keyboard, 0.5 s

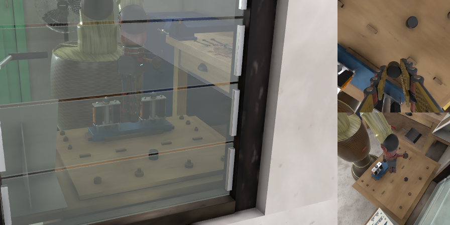R -96 470 1291, 0 100 -1, -44 -1 -90, 27. Base. Camera 596, 1 34 94, 100 -2 0

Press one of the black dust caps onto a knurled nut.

> a69 r53 w54 x27
